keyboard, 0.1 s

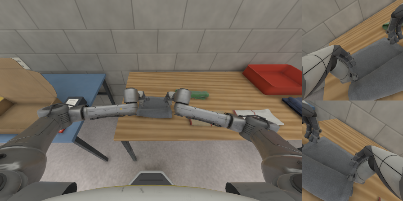R 121 585 478, -14 99 2, -2 -2 100, 26, tips 15 29 134, 25 72 135, 7 72 136, -11 73 132. L -60 584 484, 14 99 2, -4 2 -100, 26, tips 15 -29 134, 25 -72 135, 7 -72 135, -11 -73 131. Base. Head 0 49. Camera 644, 0 75 66, 100 0 0

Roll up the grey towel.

R> f1 w13 L> f1 w14 x1
